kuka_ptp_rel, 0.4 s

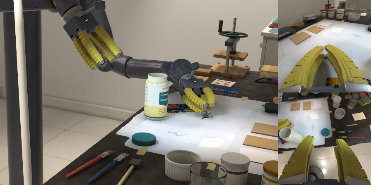R joints 72 36 -85 116 59 -82 96, 647 -76 224, 64 26 -72, 28 -96 -10, 66. L joints 18 6 13 78 -136 50 -73, 747 289 34, 88 -36 -30, -38 -93 0, 4. Camera 1652 -874 515, -70 65 -29, 67 74 5

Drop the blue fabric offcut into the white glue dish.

R: GRIP(65.9)
L: PTP_REL {A1 0.07, A2 -2.15, A3 1.09, A4 -0.20, A5 -2.37, A6 -2.96, A7 1.82}
L: GRIP(7.9)
